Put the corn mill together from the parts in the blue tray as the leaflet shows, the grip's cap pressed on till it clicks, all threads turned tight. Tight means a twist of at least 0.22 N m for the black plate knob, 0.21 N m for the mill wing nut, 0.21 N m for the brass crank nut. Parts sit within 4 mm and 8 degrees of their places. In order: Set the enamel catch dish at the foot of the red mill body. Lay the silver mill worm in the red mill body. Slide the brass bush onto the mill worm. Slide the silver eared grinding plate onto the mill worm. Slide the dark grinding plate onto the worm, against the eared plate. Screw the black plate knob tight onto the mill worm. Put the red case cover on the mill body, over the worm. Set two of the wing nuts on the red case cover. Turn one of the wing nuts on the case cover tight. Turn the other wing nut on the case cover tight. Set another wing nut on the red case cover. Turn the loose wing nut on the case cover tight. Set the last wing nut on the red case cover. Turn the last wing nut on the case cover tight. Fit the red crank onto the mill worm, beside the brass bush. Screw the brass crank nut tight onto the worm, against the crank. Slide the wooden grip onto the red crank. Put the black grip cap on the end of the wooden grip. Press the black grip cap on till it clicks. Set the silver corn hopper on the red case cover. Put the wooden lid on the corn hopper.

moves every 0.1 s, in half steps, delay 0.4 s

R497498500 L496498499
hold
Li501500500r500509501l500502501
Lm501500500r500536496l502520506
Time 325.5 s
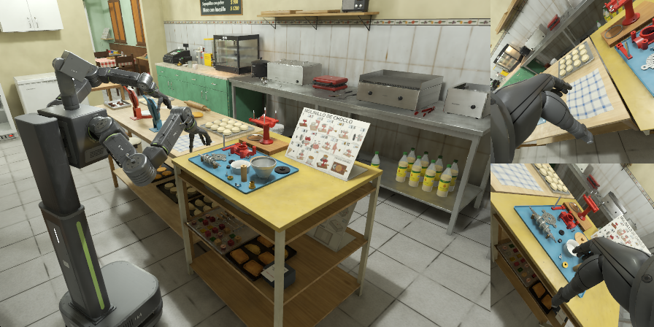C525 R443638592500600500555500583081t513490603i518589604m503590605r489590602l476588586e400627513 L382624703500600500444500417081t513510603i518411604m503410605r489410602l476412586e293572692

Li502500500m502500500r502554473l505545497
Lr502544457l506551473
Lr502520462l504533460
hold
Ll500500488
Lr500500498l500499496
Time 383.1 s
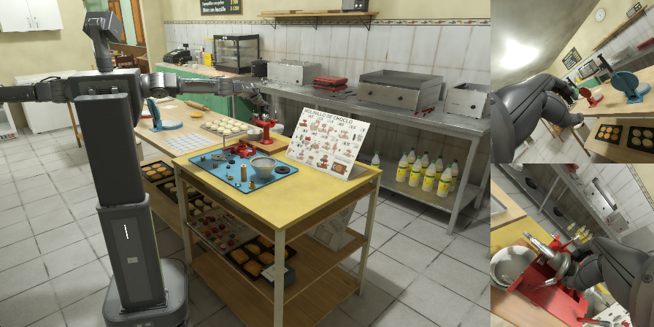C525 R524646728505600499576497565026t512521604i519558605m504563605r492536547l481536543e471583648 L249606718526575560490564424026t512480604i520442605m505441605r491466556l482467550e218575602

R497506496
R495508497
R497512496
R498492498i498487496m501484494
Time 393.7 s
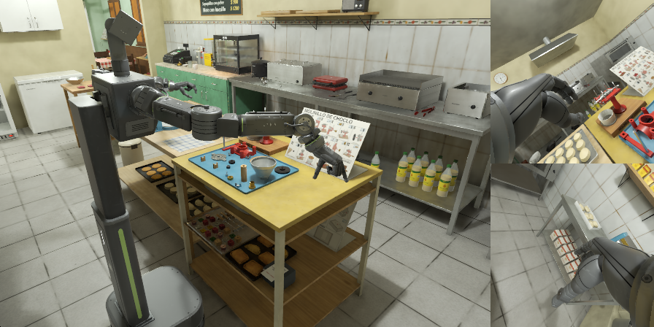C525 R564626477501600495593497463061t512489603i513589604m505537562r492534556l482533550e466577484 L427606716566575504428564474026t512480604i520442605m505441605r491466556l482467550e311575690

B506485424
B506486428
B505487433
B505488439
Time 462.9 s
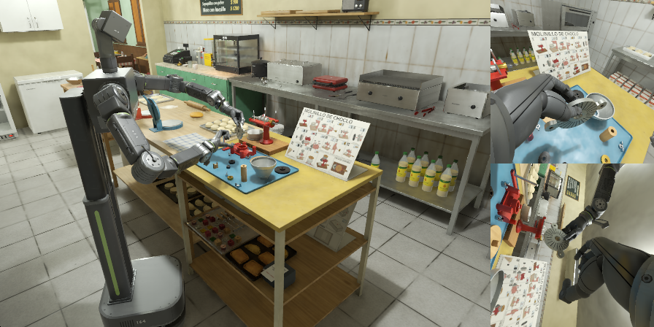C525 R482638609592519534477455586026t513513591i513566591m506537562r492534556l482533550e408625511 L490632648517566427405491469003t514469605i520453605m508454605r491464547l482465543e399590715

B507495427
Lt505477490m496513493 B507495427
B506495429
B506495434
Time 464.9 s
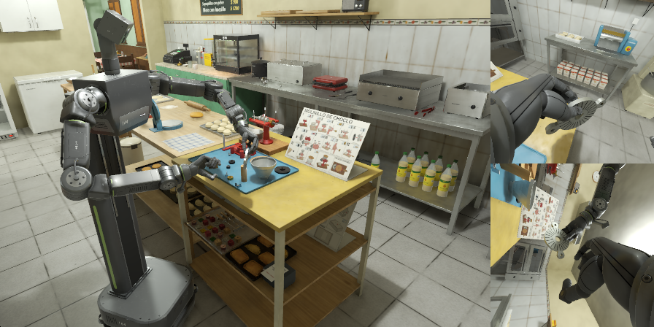C525 R471638529596519481526455586026t513513591i513566591m506537562r492534556l482533550e357625485 L499632558477567429403491523003t515469605i520453605m508455605r491464547l482465543e456590664

L490486640506456499500e446484592
L489484642508454499500e442476589
L489484642508454497500e439472583
L487484642508454497500e435470576
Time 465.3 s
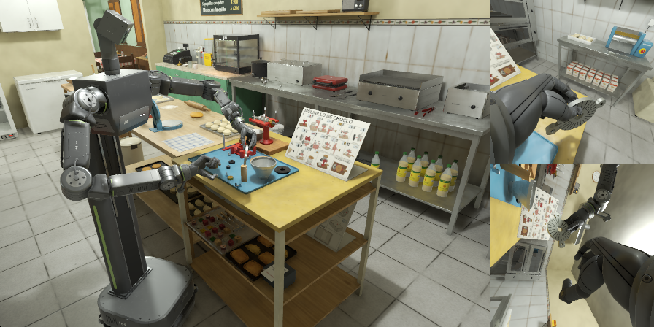C525 R471638529596519481526455586026t513513591i513566591m506537562r492534555l482533550e357625484 L498631573489569428401492507003t515469605i520453605m508455605r491464547l482465543e449591678

L487486642508454497500e434466570
L489484642508454499500
L489486642508454499500
L490486640508454499500
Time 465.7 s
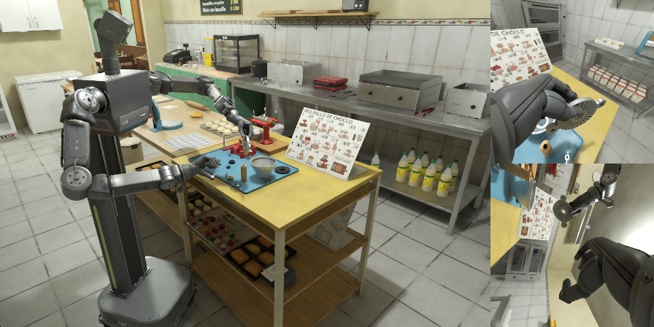C525 R471638529596519481526455586026t513513591i513566591m506537562r492534555l482533550e357625484 L498629594507571430402493484003t515469605i520453605m508455605r491464547l482465543e442588690

L490486640508454497500
L490486640508454497500
L490486640508454497500
L490484640508454499500
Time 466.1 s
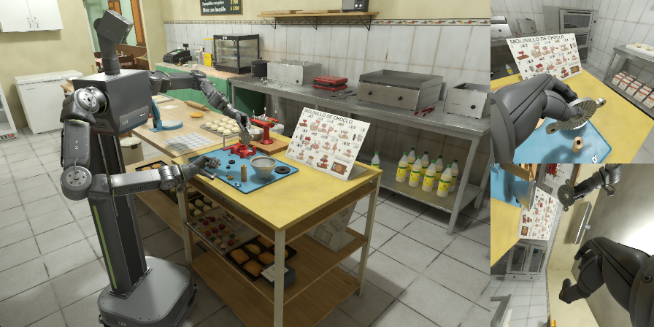C525 R471638529596519481526455586026t513513591i513566591m506537562r492534556l482533550e357625484 L497627618525574438409496458003t515469605i520453605m508455605r491464547l482465543e430582701

L490486640508454499500
L490486640508454499500
L492486640508454497500
L492484640508452497500
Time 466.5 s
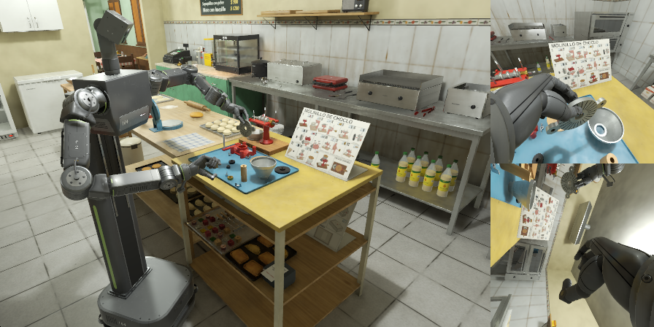C525 R471638529596519481526455586026t513513591i513566591m506537562r492534556l482533550e357625484 L496625644543576451425500434003t515469605i520453605m508455605r491464547l482465543e415574710

L492484640508452497500
L490484640508452497500e467488506
L490486638508452499500
L490486638508454499500
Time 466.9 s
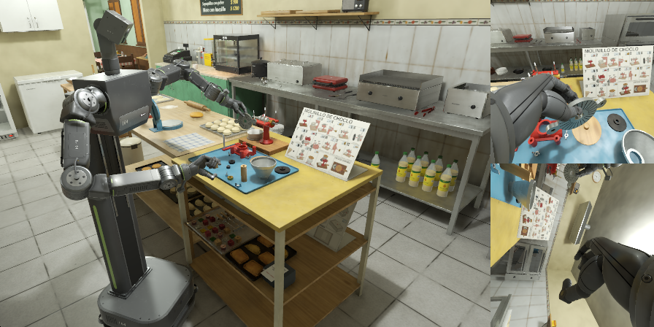C525 R471638529596519481526455586026t513513591i513566591m506537562r492534556l482533550e357625485 L496623668554577467445503417003t515469605i520453605m508455605r491464547l482465543e406568713

L492486638508454499500
L492484638508454497500
L492484638508452497500
L492486638508452497500
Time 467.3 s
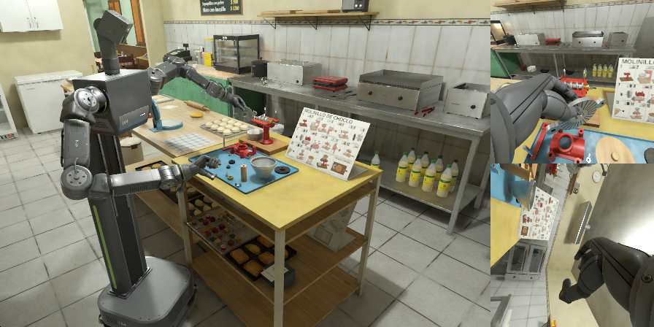C525 R471638529596519481526455586026t513513591i513566591m506537562r492534555l482533550e357624484 L495621689561578484466507406003t515469605i520453605m508455605r491464547l482465543e401566715

L494490636508450499500
L499496633506450499500
L504508622502450500500
L510522604496450501500
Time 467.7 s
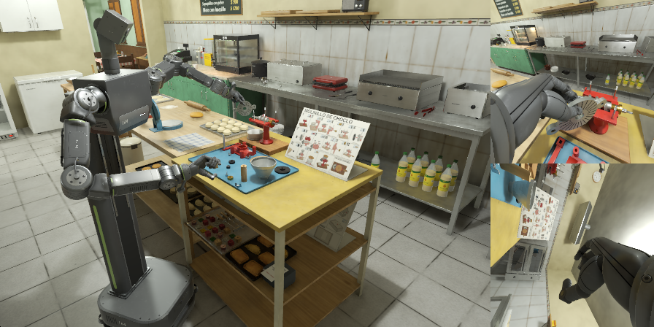C525 R471638529596519481526455586026t513513591i513566591m506537562r492534556l482533550e357624484 L495619713563577503491511401003t515469605i520453605m508455605r491464547l482465543e398565715

L517540583489452505500
L524556562483454506500
L531572540479456507500
L533580527475458507500
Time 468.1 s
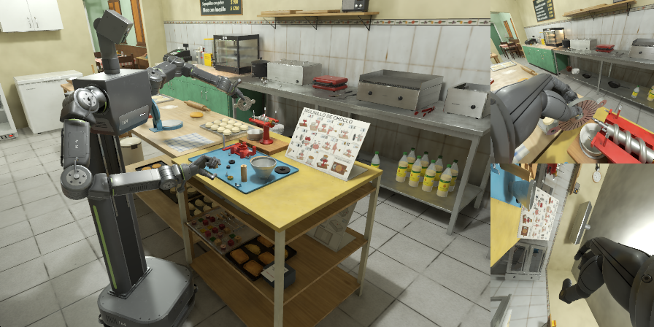C525 R471638529596519481526455586026t513513591i513566591m506537562r492534555l482533550e357624484 L495619736560577523519514403003t515469605i520453605m508455605r491464547l482465543e402567714

L532578514475462505500
L529568510477466505500
L522552505483474504500
L512534502488482502500
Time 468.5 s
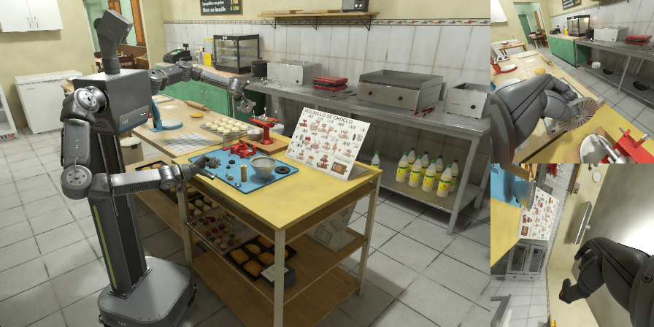C525 R471638529596519481526455586026t513513591i513566591m506537562r492534556l482533550e357624484 L499628748550581531544507410003t515469605i520453605m508455605r491464547l482465543e415573711

L504518499494490501500
hold
hold
hold
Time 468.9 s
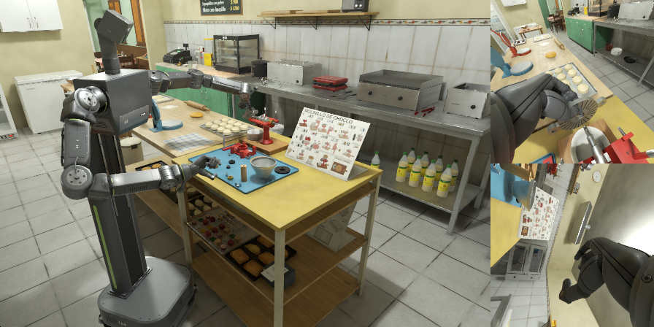C525 R471638529596520481526455586026t513513591i513566591m506537562r492534556l482533550e357624484 L504641751542586529560497420003t515469605i520453605m508455605r491464547l482465543e429583702

Lt502476489i498507497
hold
hold
hold
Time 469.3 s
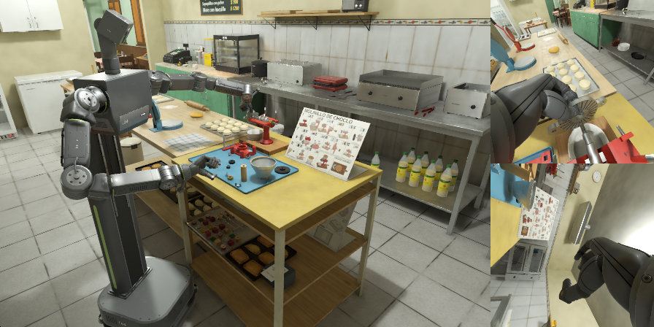C525 R471638529596519481526455586026t513513591i513566591m506537562r492534556l482533550e357624484 L505644751540587528564495423003t515469605i520453605m508455605r491464547l482465543e433585699

L495492495
hold
hold
hold
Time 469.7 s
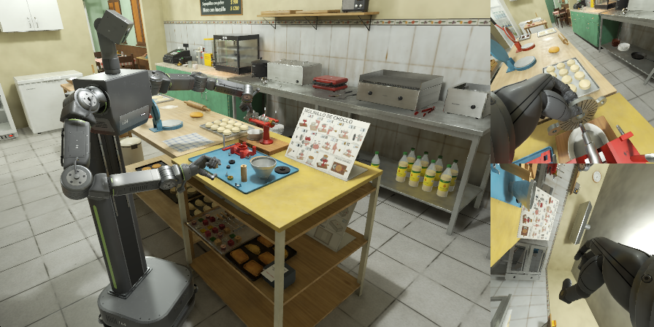C525 R471638529596519481526455586026t513513591i513566591m506537562r492534556l482533550e357624484 L505644751540587528564495423003t515469605i520452605m508454605r491464547l482465543e433585699

hold
hold
L498496498502504500500
L499494496504506503500
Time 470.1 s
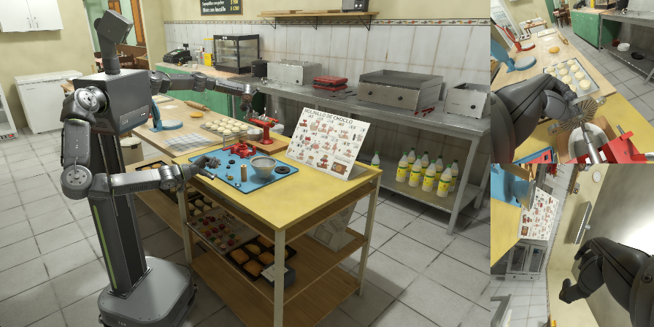C525 R471638529596519481526455586026t513513591i513566591m506537562r492534556l482533550e357624484 L505644751540587528564496423003t515469605i520452605m508454605r491464547l482465543e433585699

L499494494503508504500
L497494494503508504500
L497494494505510505500
L497494494505510505500
L499494494505510505500
L499494494505510505500t501477490
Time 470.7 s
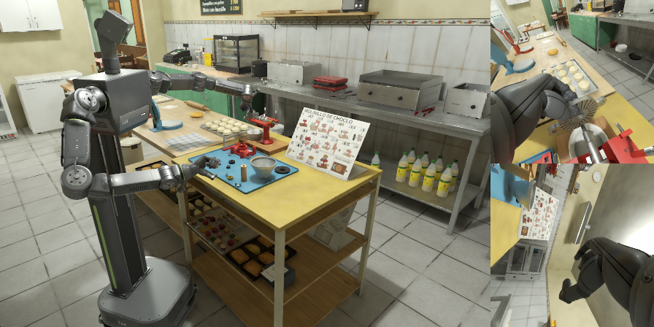C525 R471638529596519481526455586026t513513591i513566591m506537562r492534555l482533550e357624484 L506643750539588528561498421003t515469605i520452605m508454605r491464547l482465543e432585699

L499494494505508505500
L499494494504508503500
L501496490
L504496488502504500500
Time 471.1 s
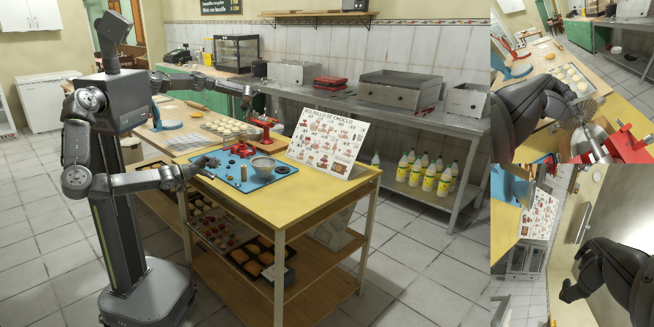C525 R471638529596519481526455586026t513513591i513566591m506537562r492534555l482533550e357624484 L506643750538588528556502417003t515469605i520452605m508454605r491464547l482465543e432584700

L504494486
L506494487
L506494487
L506494487
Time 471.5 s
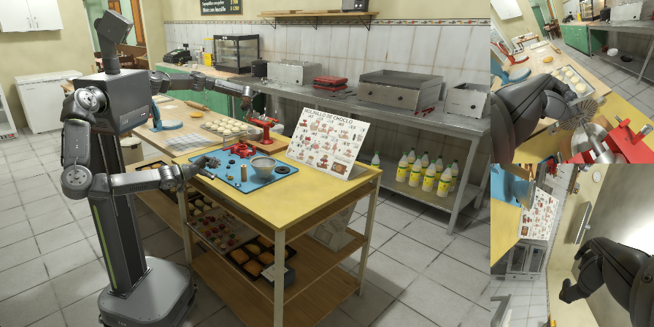C525 R471638529596519481526455586026t513513591i513566591m506537562r492534555l482533550e357624484 L507643749538588529553505416003t514469605i520452605m508454605r491464547l482465543e431584700

L506494485
L506496485
L504496486
L504496486
